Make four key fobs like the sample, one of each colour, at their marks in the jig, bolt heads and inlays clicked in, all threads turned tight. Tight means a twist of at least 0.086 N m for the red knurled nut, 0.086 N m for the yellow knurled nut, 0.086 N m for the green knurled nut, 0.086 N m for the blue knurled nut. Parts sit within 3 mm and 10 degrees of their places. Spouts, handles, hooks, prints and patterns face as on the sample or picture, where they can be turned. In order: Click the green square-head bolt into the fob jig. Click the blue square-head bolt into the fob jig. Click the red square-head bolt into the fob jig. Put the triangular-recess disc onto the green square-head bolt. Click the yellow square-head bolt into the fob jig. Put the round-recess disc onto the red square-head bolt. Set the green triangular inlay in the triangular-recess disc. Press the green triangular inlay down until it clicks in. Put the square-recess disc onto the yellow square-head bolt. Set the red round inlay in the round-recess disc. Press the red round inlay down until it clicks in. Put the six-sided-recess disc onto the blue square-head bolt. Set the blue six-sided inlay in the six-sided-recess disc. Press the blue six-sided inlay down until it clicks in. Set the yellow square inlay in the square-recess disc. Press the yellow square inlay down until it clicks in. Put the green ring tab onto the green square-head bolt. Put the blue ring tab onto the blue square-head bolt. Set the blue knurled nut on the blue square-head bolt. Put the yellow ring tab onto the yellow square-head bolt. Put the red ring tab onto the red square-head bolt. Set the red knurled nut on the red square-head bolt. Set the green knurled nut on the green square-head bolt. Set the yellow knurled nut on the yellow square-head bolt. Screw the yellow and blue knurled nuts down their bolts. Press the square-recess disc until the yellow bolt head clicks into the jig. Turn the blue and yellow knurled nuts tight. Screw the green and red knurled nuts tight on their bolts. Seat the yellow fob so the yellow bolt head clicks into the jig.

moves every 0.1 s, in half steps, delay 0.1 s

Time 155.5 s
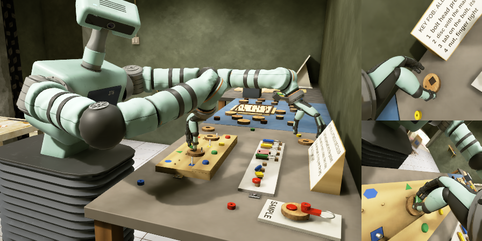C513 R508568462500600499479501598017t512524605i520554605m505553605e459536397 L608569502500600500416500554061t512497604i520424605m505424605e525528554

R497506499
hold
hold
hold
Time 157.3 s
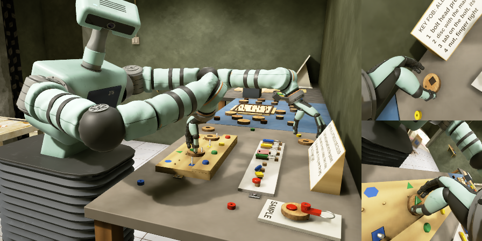C513 R508569462500600499480501598031t512517605i520561605m505561605e459537397 L608570502500600500416500554061t512497604i520424605m505424605e525528554

R497478512
R497484526
R498490532
R496496529
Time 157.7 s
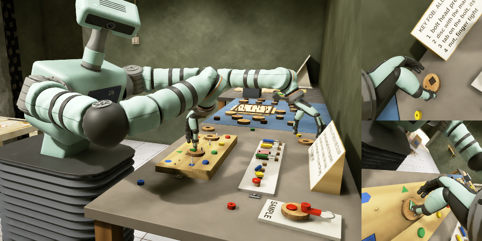C513 R508566466500600499480501598031t512517605i520561605m505561605e460536398 L608569502500600500416500554061t512497604i520424605m505424605e525528554

R497496517
R496496506
hold
hold
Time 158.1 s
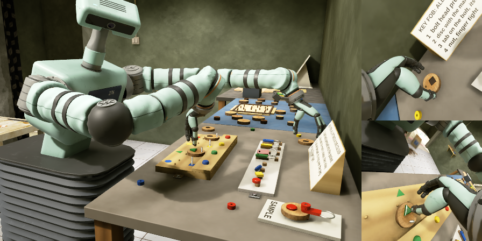C513 R508566469500600499480501598031t512517605i520561605m505561605e462535400 L608569502500600500416500554061t512497604i520424605m505424605e525528554

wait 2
R497498499
hold
R497500499
R497502499
R497504499
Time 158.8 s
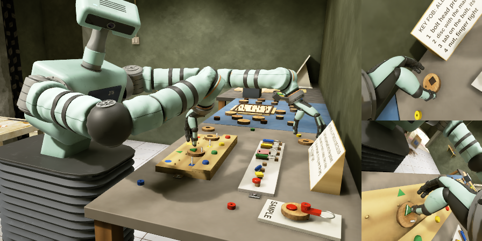C513 R508566469500600499480501598031t512517605i520561605m505561605e462536400 L608569502500600500416500554061t512497604i520424605m505424605e525528554

R498506501
R498506501
R498508501
R497510499
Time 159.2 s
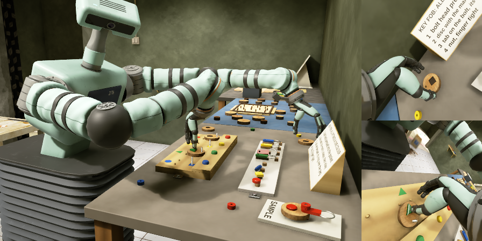C513 R508568469500600499480501598031t512517605i520561605m505561605e462537400 L608569502500600500416500554061t512497604i520424605m505424605e525528554

R497514499t501501499
R499518498
R499522498
R499524498t502502500
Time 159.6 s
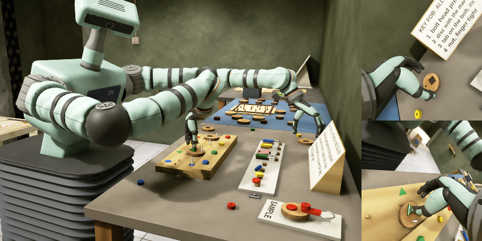C513 R508568469501600498480502598031t512517604i520561605m505561605e462537400 L607569502500600500416500554061t512497604i520424605m505424605e525528554

R500524500t502503501
R500526500
hold
Rt502504501
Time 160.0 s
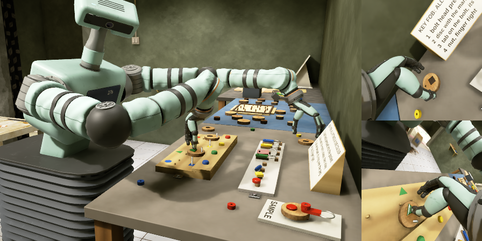C513 R508569469501600497480503598032t512516604i520561605m505561605e462537400 L607569502500600500416500554061t512497604i520424605m505424605e525528553

R499520498
R499512498t502505501
R497504499
R497494499t502504501
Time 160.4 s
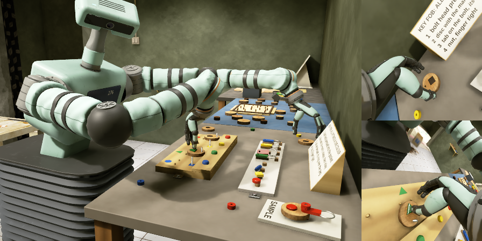C513 R508569469501600497480503598030t513518604i520561605m505561605e462537400 L608570502500600500416500554061t512497604i520424605m505424605e525528553

R496480500
R496470500
R496476502t499498500
R496488502
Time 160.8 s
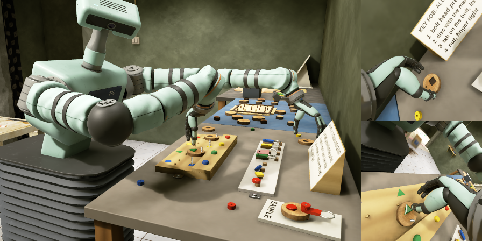C513 R508565469500600499480501598027t514521605i520561605m505561605e462535400 L608569502500600500416500555061t512497604i520424605m505424605e526528554

hold
hold
Rt499499499 L494506501
L493512503
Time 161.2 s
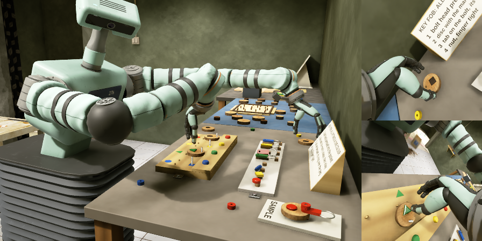C513 R508564469500600499480501598029t513519605i520561605m505561605e462535400 L608570502500600500416500554061t512497604i520424605m505424605e526528554

L493518503
L495524503
L494522501
L494512501
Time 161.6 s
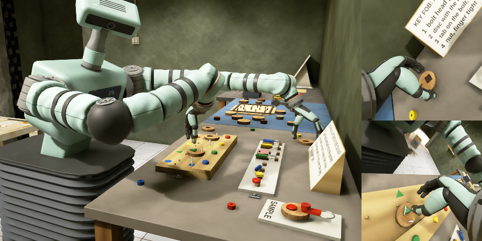C513 R508564469500600499480501598030t513518604i520561605m505561605e462535400 L608575502500600500416500554061t512497604i520424605m505424605e526530555

L494504501
hold
hold
hold
hold
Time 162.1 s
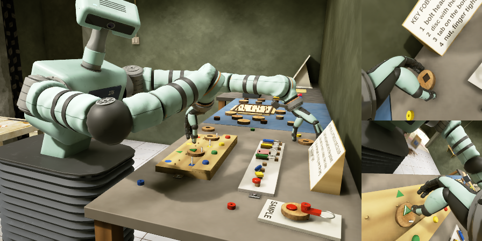C513 R508564469500600499480501598030t513518604i520561605m505561605e462535400 L608576502500600500416500554061t512497604i520424605m505424605e526531555

Lt500497500i500502500m500503500
Lt500495500i500504500m500505500
Lt500495500i500504500
L495498503t500495500i500505500m500505500
Lt500495500i500505500m500505500
Lt500496500i500505500m500505500
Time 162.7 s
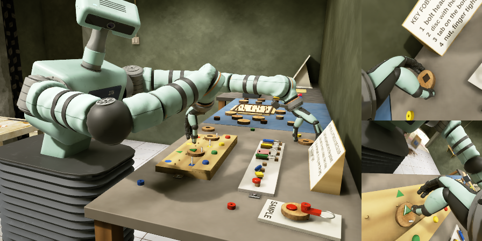C513 R508564469500600499480501598030t513518604i520561605m505561605e462535400 L608576502500600500416500554052t513492604i520429605m505428605e526531555

Lt500501500i499500500m500505500
Lt500497500i499501500m500501500
Lt501491500i499503500m500502500
Lt501486499i500506500m500504500
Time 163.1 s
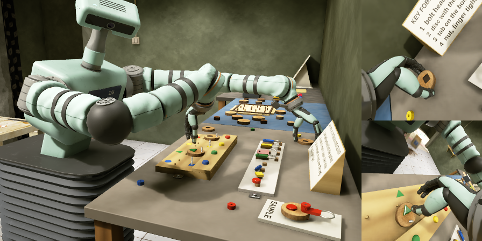C513 R508564469500600499480501598030t513518604i520561605m505561605e462535400 L608576502500600500416500554048t513491605i520431605m505430605e526531555

Lm500505499
Lt500487498i500507499m500507499
hold
hold
hold
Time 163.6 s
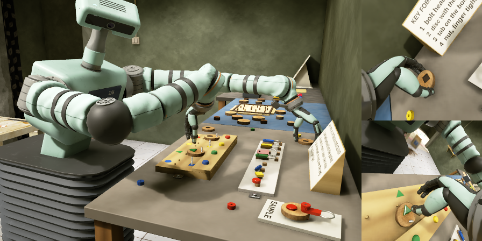C513 R508564469500600499480501598030t513518604i520561605m505561605e462535400 L608576502500600500416500554046t513490604i520432605m505430605e526531555

R504482494500506500500t500501500i500499500m500499500 L494478501500504500500
R509468482500514500500 L491458500500510500500
R521468461500526500500 L476438496500520500500
R535476439500540500500t500501500i500499500m500499500 L456432492500530500500
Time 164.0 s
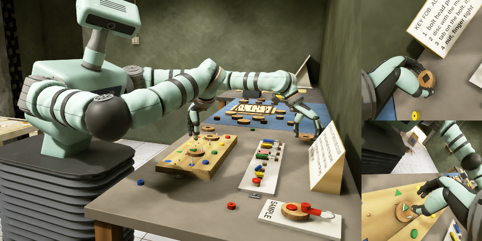C513 R510560466500600499487500599029t513519604i520560605m505560605e461533399 L607570502500600500419500559046t512490604i520432605m505430605e526529555

R546486425500550500500 L431444487500534500500
R551494417499554498500 L411462481500538500500
R553496417499554498500e477490480 L401480479498540501500
R553496417499554498500 L399492480499540503500e495500545
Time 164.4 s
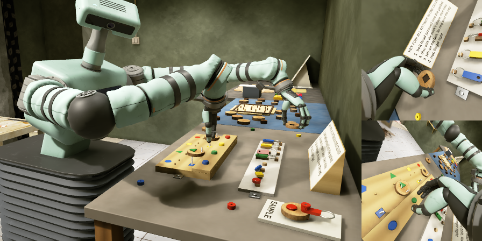C513 R522558447499600500530500595027t513519604i520559605m505559605e454529392 L589560498501600500441501581046t512490604i521432605m505430605e525526570

R553498417499556498500 L398498478501538502500
R552498415499556498500 L397498476501540502500
R552498415499556498500 L397496476499540503500
R551504417499554498500 L398496478499540503500
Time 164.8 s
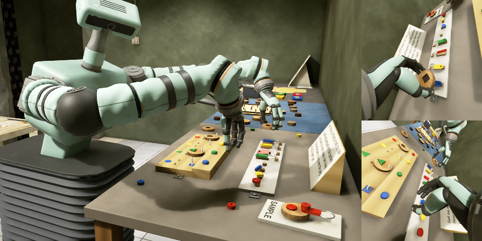C513 R533558430499600500562500578027t513519604i520559605m505559605e452528390 L570560494501600500463500593046t512490604i521432605m505430605e524525577

R546514429499550498500 L398498478499540503500
R536524445499542498500 L400498477499540503500
R521530465497532499500 L398498478501540502500
R508530485497522499500 L397498476501540502500
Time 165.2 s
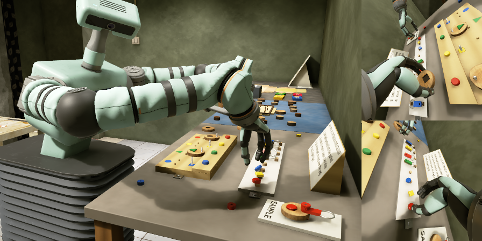C513 R542562416500600501585500552027t513519604i520559605m505559605e451528390 L548560489501600500492500600046t512490604i521432605m505430605e523526581

R501516497499512498500 L397500476499540503500
R498504501 L400500477499538503500e505504482
L408504480501536502500
L423512484501532502500
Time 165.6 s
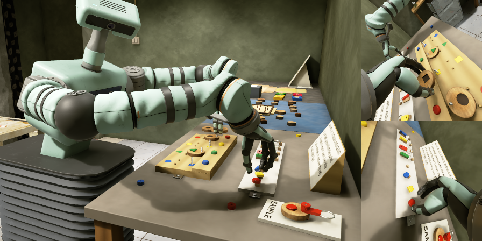C513 R543566415500600500589500546027t513519604i520559605m505559605e451530390 L527561484501600500521500598046t512490604i521432605m505430605e523527579

L448520490499524503500t502487499
L471520494498516501500
L486512498
L496502500501502502500
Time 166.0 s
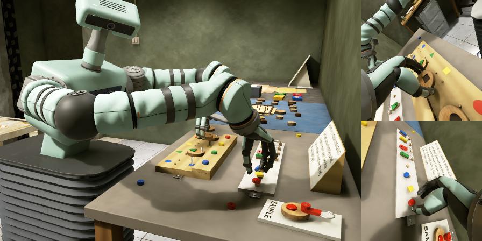C513 R543566415500600500589500546027t513519604i520559605m505559605e451530390 L518565482500600499536500593046t513490604i521432605m505430605e524530576

L498498501
hold
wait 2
L499498503
hold
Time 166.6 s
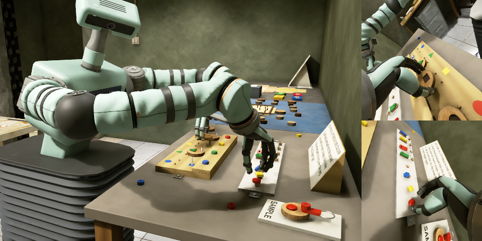C513 R543566415500600500589500546027t513519604i520559605m505559605e451530390 L518565482500600500537500593046t513490605i521432605m505431605e524530575

hold
hold
L500496500499502498500t500487499
hold
L500498500
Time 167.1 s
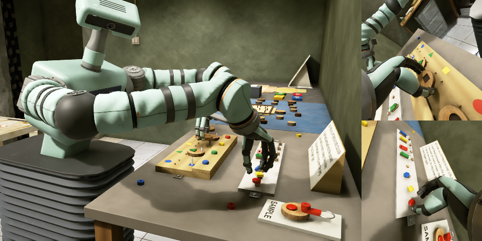C513 R543566415500600500589500546027t513519604i520559605m505559605e451530390 L518565482500600500538500593046t513490605i521432605m505431605e524530575

L498500501
L498502501
L498502501
L498502501
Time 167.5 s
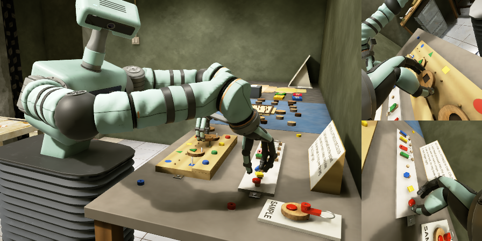C513 R543566415500600500589500546027t513519604i520559605m505559605e451530390 L518566482500600500538500593046t513490605i520432605m505431605e524531575

L498504501
hold
hold
hold
L496500502
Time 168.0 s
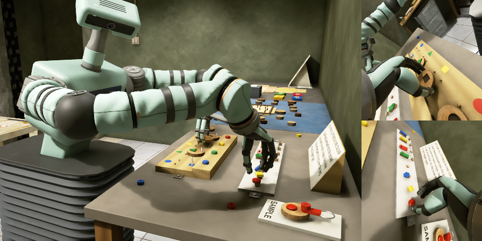C513 R543566415500600500589500546027t513519604i520559605m505559605e451530390 L518567482500600500538500593046t513490605i520432605m505431605e524532575

L498504501
L498508501
L498510501
L498510501
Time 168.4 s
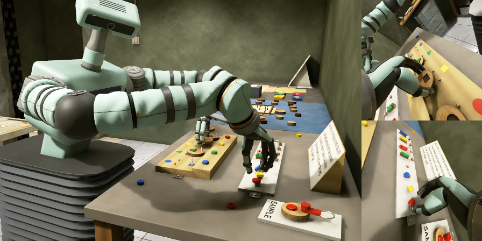C513 R543566415500600500589500546027t513519604i520559605m505559605e451530390 L518569482500600500538500593046t513490605i521432605m505431605e524532575

L498510501
L498506501
L498502501t499487498
L498500501
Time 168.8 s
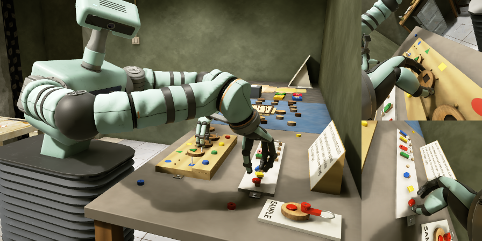C513 R543566415500600500589500546027t513519604i520559605m505559605e451530390 L518571482500600500538500593046t513490605i521432605m505431605e524534575

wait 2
Lt500490499i499504500m500505499
Lt500497500i500501500m500502500
Lt500501500i500499500m500499500
Lt500501500i500499500m500499500
Lt500501500i500498500m500498500
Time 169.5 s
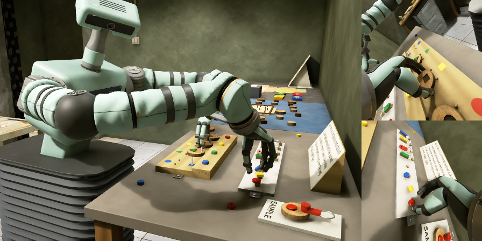C513 R543566415500600500589500546027t513519604i520559605m505559605e451530390 L518572482500600500538500593049t512492604i521431605m505430605e524534575

Lt500502500i500497500m500497500
Lt500506500i500494500m500494500
Lm500496500
hold
Lt500501500
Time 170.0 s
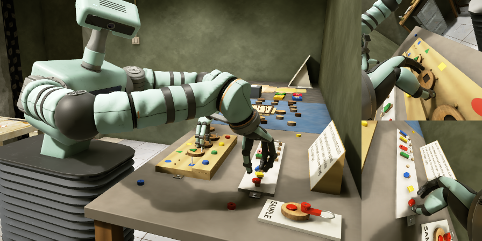C513 R543566415500600500589500546027t513519604i520559605m505559605e451530390 L518572482500600500538500593059t512496605i521425605m505424605e524534575

L496496502
L496490502
L498480501
L498474501
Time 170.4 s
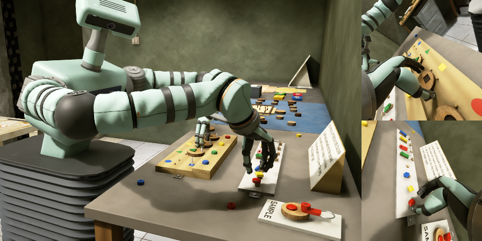C513 R543566415500600500589500546027t513519604i520559605m505559605e451530390 L518571482500600500538500593061t512498604i521424605m505424605e524534575

L498470501
L498474501
L498480501
hold
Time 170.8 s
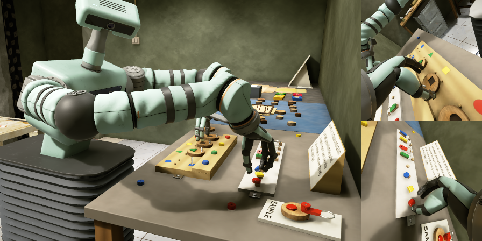C513 R543566415500600500589500546027t513519604i520559605m505559605e451530390 L518565482500600500538500593061t512498604i521424605m505424605e524531575

hold
hold
R499504503500502500500
R499510503
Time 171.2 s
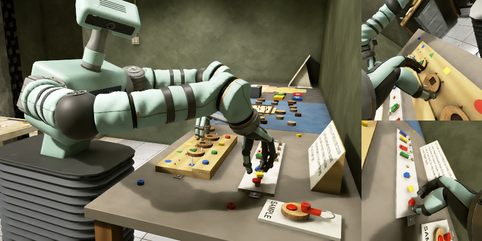C513 R543567415500600500589500545027t513519604i520559605m505559605e451530390 L518565482500600500538500593061t512498604i521424605m505424605e524530575

R496518502500504500500
R496520502
R498516501 L498496501
R498512501
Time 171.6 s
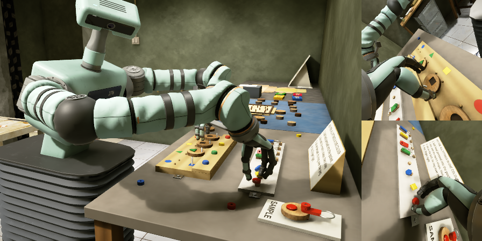C513 R543571415500600500590500544027t513519604i520559605m505559605e451531390 L518565482500600500538500593061t512498604i521424605m505424605e524530575

hold
hold
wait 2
Rt500502500i500497500m500497500
Rt500504500i500495500m500495500
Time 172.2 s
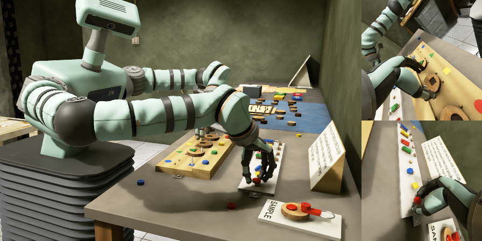C513 R543572415500600500590500544027t513519604i520559605m505559605e450532390 L518565482500600500538500593061t512498604i521424605m505424605e524530575

Ri500495500m500495500
Rt500504500i500495500m500495500
Rt500503500i500495500m500495500
Rt500503500i500495500m500495500
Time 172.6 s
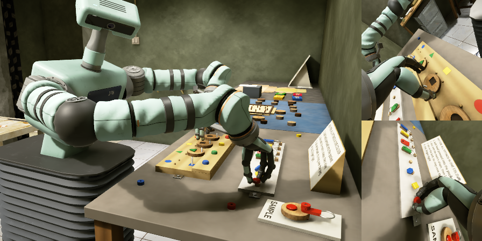C513 R543572415500600500590500544016t513524604i520552606m505553606e450532390 L518565482500600500538500593061t512498604i521424605m505424605e524530575

Rt500499501i500494500m500499500
Rt500503499i500499499m500498499
hold
Rt500506499i500498499m500497499
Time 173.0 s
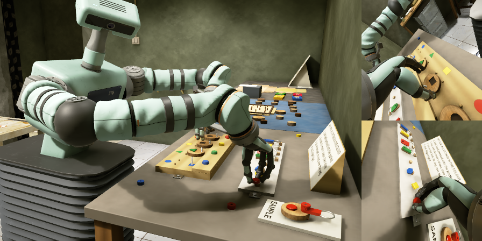C513 R543572415500600500590500544015t513523605i520550606m505551606e450532390 L518565482500600500538500593061t512498604i521424605m505424605e524530575

hold
hold
hold
hold
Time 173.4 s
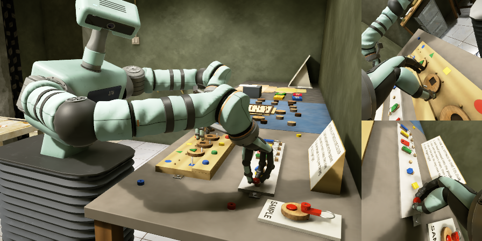C513 R543572415500600500590500544014t513524605i521550605m505550605e450532390 L518565482500600500538500593061t512498604i521424605m505424605e524530575

Lt501501500i499497500m500504499
Lt500505500i496493500m499519492
Lt500510499i494490499m499535475
Lt500511499i494490499m500533463
hold
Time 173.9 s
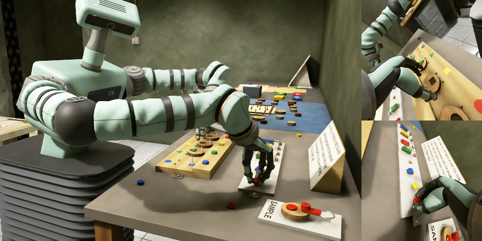C513 R543572415500600500590500544014t513524605i521550605m505550605e450532390 L518565482500600500538500593058t512502604i517417605m504445596e524530575

Li498497499
Lt500501500m500502494
Lt500501500m500500496
R497494504 L499494503t500498501i499508502m500499496
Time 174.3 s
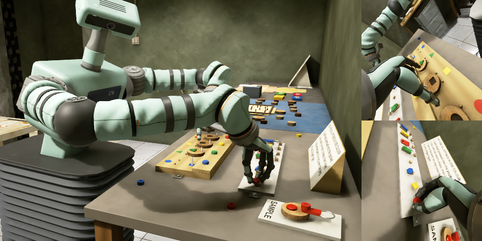C513 R543572415500600500590500544014t513524605i521550605m505550605e450532390 L518565482500600500538500593060t512510603i513411604m505464565e524530575

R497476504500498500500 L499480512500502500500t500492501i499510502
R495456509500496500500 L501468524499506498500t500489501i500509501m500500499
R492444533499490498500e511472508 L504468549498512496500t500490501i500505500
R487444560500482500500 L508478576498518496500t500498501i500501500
